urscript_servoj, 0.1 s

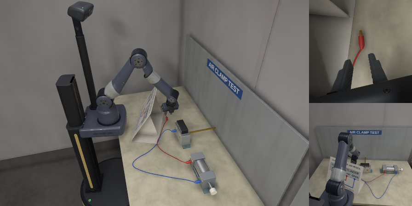R joints 4 45 92 27 53 -124, 485 54 99, -8 37 -93, 98 20 -1, 31. Torso joints 592. Base. Camera 329 -1244 1119, 4 82 -58, 100 -6 -3
servoj([0.0633, 0.7931, 1.6037, 0.4734, 0.9168, -2.1627])
rq_move(182)
set_torso([0.592])
set_base([0.000, 0.000, 0.0000])

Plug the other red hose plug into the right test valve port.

servoj([0.0361, 0.8271, 1.6081, 0.5129, 0.8813, -2.1829])
